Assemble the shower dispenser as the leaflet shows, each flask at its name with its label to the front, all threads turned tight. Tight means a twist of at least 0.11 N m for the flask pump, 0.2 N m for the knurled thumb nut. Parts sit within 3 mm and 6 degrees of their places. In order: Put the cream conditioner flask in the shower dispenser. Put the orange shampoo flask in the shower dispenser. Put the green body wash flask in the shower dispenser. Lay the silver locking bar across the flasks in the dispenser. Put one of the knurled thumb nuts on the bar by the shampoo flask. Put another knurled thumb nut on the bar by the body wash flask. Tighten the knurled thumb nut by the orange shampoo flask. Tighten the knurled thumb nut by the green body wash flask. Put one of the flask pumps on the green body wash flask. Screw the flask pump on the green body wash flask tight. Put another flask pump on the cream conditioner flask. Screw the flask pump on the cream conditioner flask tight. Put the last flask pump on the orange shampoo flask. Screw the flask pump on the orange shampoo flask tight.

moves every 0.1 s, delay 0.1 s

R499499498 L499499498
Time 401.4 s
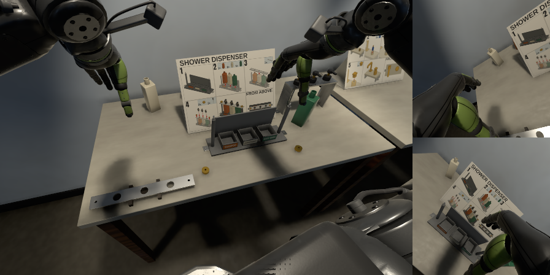C547 R551567353500600500457500590096t515488623i521606624m504606625r487607622l472604602e618556296 L453564337501600500543499410096t515512623i521394624m504394625r487393622l472396602e402534271 E475547

hold
Li501500500r500511501l500502501
Li502500500m501500500r500542494l502524507
R500498499 Li502500500m502500500r502563467l506554496
Lr503550448l507560468
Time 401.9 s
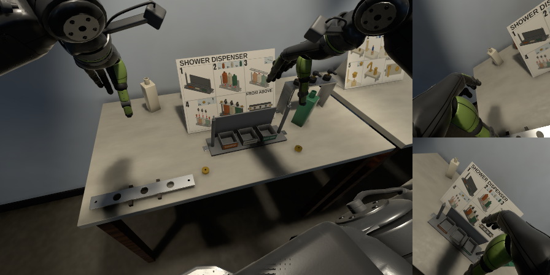C547 R551567352500600500457500590096t515488623i521606624m504606625r487607622l472604602e618556296 L453564337500600499543499410096t515512623i522395624m505394625r487424620l473412608e402534271 E475547

Ll505537455
Ll501510465
L500499499l500500486
Lr500499495l500499494
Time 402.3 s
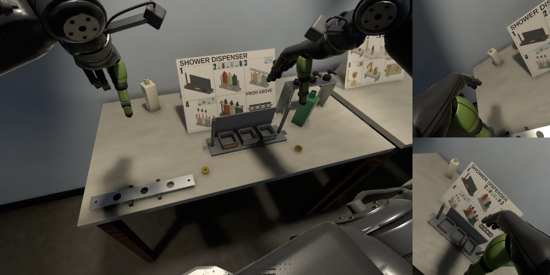C547 R551567353500600500457500590096t515488623i521606624m504606625r487607622l472604602e618556296 L453564337500600500543499410096t515512623i523394624m506394625r490461571l478461564e402534271 E475547

B502499497
B507495488
B514490475
B521485463
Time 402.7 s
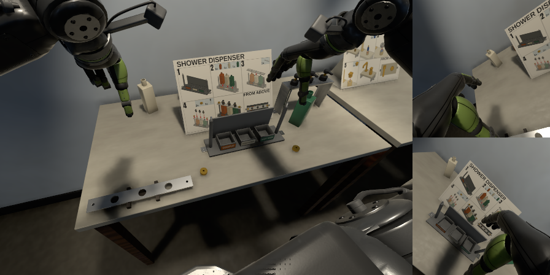C547 R551566353500600501457499590096t515488623i521606624m504606625r487607622l472604602e617556297 L454564338501600500543500410096t515512623i523394624m506394625r490460566l479461560e402534270 E475547

B527480452
B532476443
B535473435
B538470430
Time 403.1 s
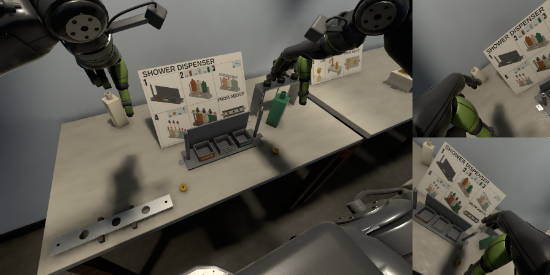C547 R551567353500600500457500590096t515488623i521606624m504606625r487607622l472604602e616556296 L454564337501600500543499410096t515512623i523394624m506394625r490460566l479461560e402534266 E475547

B540468426
B541468425
B541468425
B539469427
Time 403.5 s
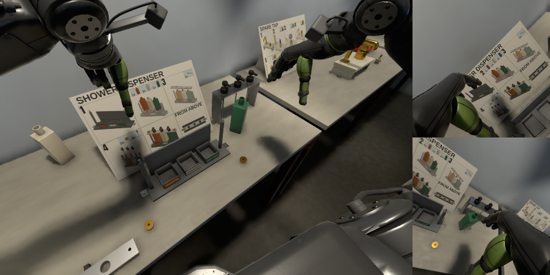C547 R551567353500600500457500590096t515488623i521606624m504606625r487607622l472604602e615556296 L454564337500600499543499410096t515512623i523394624m506394625r490460566l479461560e401534265 E475547

B537471432
B534474439
B529478447
B523482457
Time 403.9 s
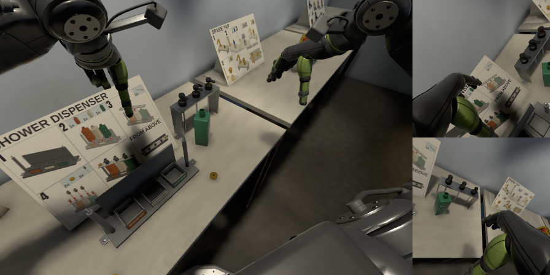C547 R551567352500600500457500590096t515488623i521606624m504606625r487607622l472604602e616557295 L454564337500600499543499410096t515512623i523394624m506394625r490460566l479461560e401534266 E475547

B518487467
B511492480
B505497492
hold
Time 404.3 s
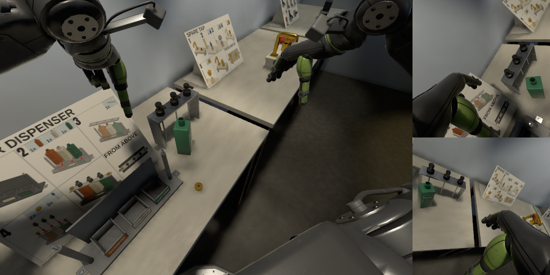C547 R550567352500600500457500590096t515488623i521606624m504606625r487607622l472604602e617556294 L453564336500600499543499410096t515512623i523394624m506394625r490460566l479461560e402534269 E475547

hold
hold
hold
hold
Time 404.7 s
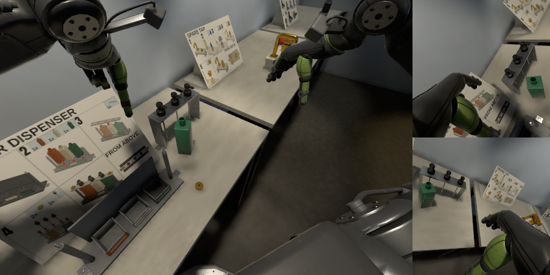C547 R551566353500600501457500590096t515488623i521606624m504606625r487607622l472604602e618556296 L454564337501600500543499410096t515512623i523394624m506394625r490460566l479461560e403534271 E475547

hold
hold
hold
E509501
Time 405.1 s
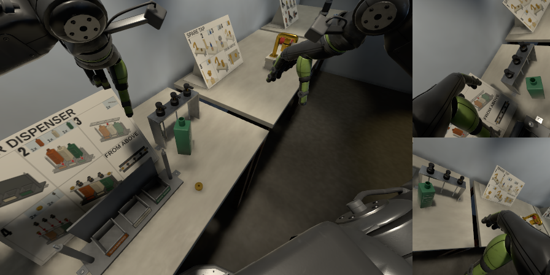C547 R551567353500600500457500590096t515488623i521606624m504606625r487607622l472604602e618556295 L453564337500600499543499410096t515512623i523394624m506394625r490460566l479461560e402534271 E475547

R500499499 L500499499 E532503
E564506
E591508
E602509
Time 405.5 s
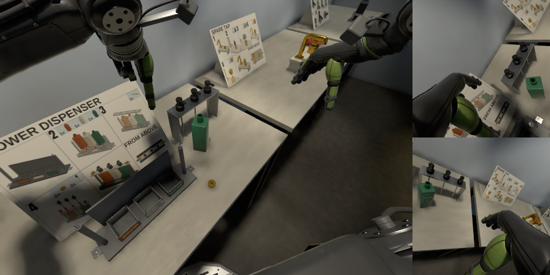C548 R570567343500600500472500596096t515488623i521606624m504606625r487607622l472604602e627556276 L472564344500600499527499404096t515512623i523394624m506394625r490460566l479461560e411534287 E485548

E592508
E562506
hold
hold
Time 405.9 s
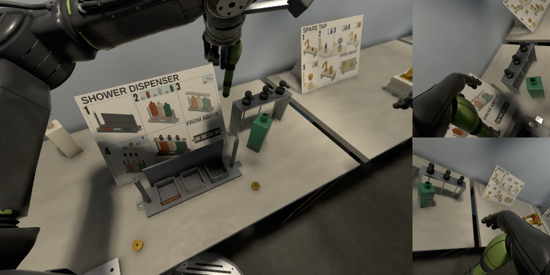C550 R606566311500600500508500600096t515488623i521606624m504606625r487607622l472604602e635555228 L514563347500600499491499400096t515512623i523394624m506394625r490460566l479461560e437533316 E506550

hold
hold
hold
hold
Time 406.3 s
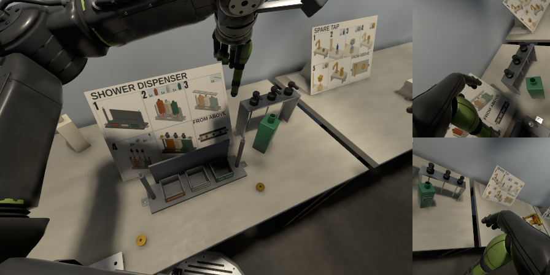C550 R608566309500600500511500599096t515488623i521606624m504606625r487607622l472604602e635555225 L517563347500600499489499401096t515512623i523394624m506394625r490460566l479461560e439533317 E507550

L486499500500498500500t500497501i500504501m500504500
L472498501500495500500t500488501i500515501m500512500
L458498502500493500500m500512500
L447499502500491500500t500490500i501506500m500505500
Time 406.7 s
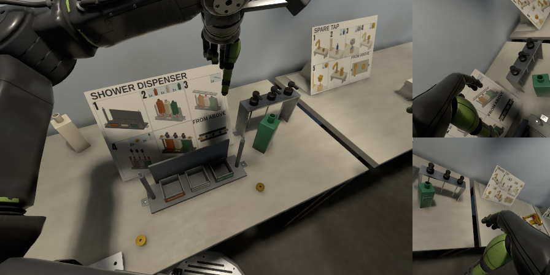C550 R608566309500600500511500599096t515488623i521606624m504606625r487607622l472604602e634555225 L509563347500600499494499400085t515504625i523405626m506402625r490460566l479461560e434534317 E507550

L439499502500490500500t500491501i500502500m500504500r500500499l500500499e454504488
L437499503500489500500t500497500i500501500m500504500r499500500l501500500e452498482
L436500503500489500500t500492500i500504500r500500499l500500499e452496477
L437501502500489500500t500501500i500501500r500500501l500500501e455500475
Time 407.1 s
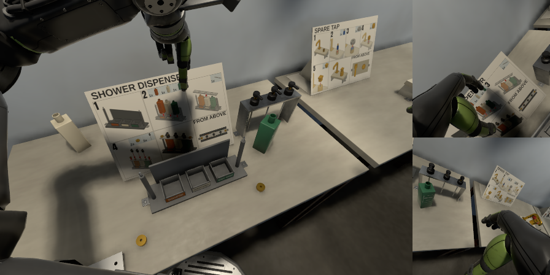C550 R608566309500600500511500599096t515488623i521606624m504606625r487607622l472604602e635555225 L483563349501600500509500400071t515496625i523410626m506408625r490460566l479461559e415535311 E507550

L436503502500489500500t500502500
L436504503499489500500i500499500
L436505503499489501500
L437507503500489501500r500500499
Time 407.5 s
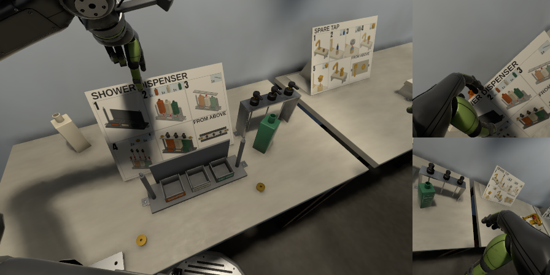C550 R608566309500600500511500599096t515488623i521606624m504606625r487607622l472604602e635556225 L455564350501600500526499403071t515496625i523410626m506409625r490460567l478461560e395538299 E507550

L437510502500488500500
L437513502500488500500e472513467
L440516503500489500500e476512468
L440519504501489501500e480514470
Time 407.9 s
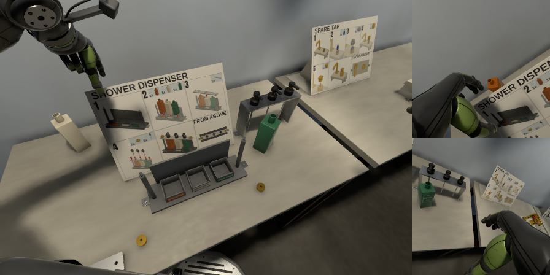C550 R608566309500600500511500599096t515488623i521606624m504606625r487607622l472604602e635556225 L428570351501600500543499409071t515496625i523410626m506409625r490460566l478461560e382544285 E507550

L441523504500489501500
L442525504500489500500
L444527505501489500500
L445528506501489501500
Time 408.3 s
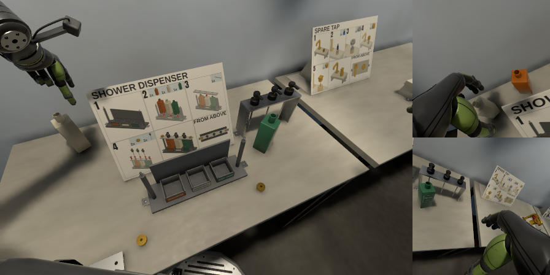C550 R608566309500600500511500599096t515488623i521606624m504606625r487607622l472604602e635555225 L402580353501600500557499418071t515496625i523410626m506409625r490460566l478461560e374550273 E507550

L448527505500489501500
L453524505500490500500
L464519504501493500500
L475513503501495501500
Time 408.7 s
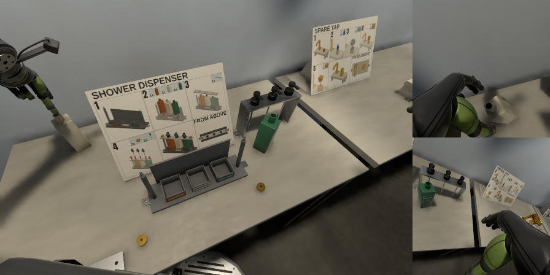C550 R608565309500600500511500599096t515488623i521606624m504606625r487607622l472604602e635555225 L380592356501600499569499428071t515496625i523410626m506409625r490460566l478461560e372553266 E507550

L488506501
L497501500
hold
hold
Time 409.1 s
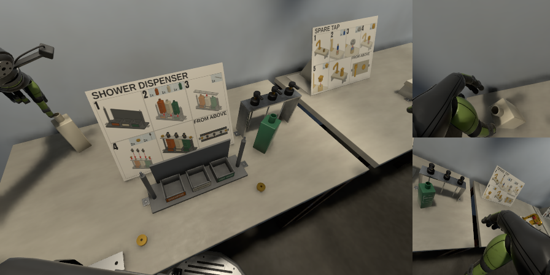C550 R608566309500600500511500599096t515488623i521606624m504606625r487607622l472604602e635555225 L375595356500600500571500430071t515496625i523410626m506409625r490460566l478461560e371554265 E507550

hold
hold
L501498499
hold
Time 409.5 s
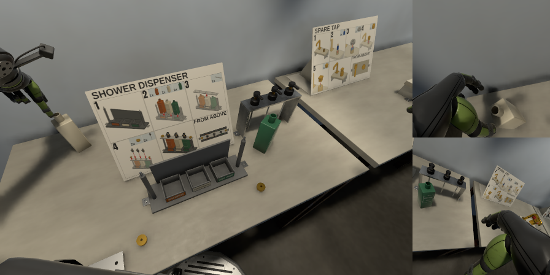C550 R608566309500600500511500599096t515488623i521606624m504606625r487607622l472604602e635555225 L376595356500600500571500430071t515496625i523410626m506409625r490460566l478461560e371554265 E507550

L501498499
hold
hold
L504509499
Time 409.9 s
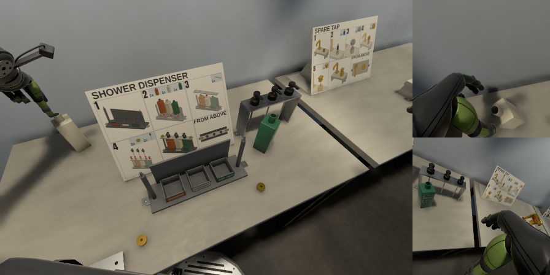C550 R608566309500600500511500599096t515488623i521606624m504606625r487607622l472604602e635555225 L376594356500600500571500430071t515496625i523410626m506409625r490460566l478461560e371554265 E507550

L507520498500499499500
L506528498
L504530499
L502529499
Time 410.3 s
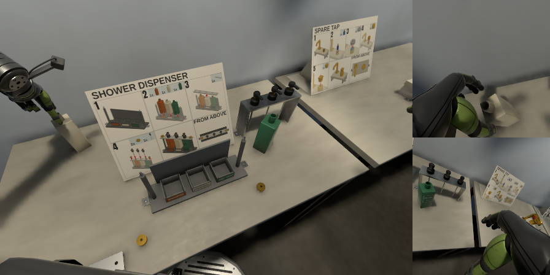C550 R608566309500600500511500599096t515488623i521606624m504606625r487607622l472604602e635555225 L378604356500600500572500430071t515496625i523410626m506409625r490460566l478461560e371555265 E507550

L500524499
L500513499
hold
L500499499
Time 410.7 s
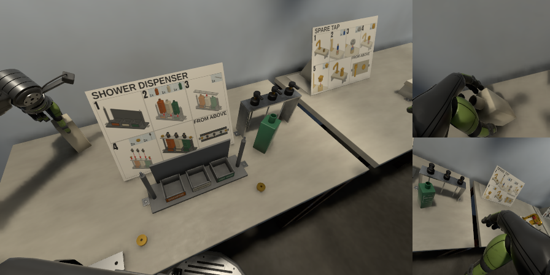C550 R608565309500600500511500599096t515488623i521606624m504606625r487607622l472604602e635555225 L378613356501600500572500430071t515496625i523410626m506409625r490460566l478461560e371557265 E507550

hold
hold
hold
hold
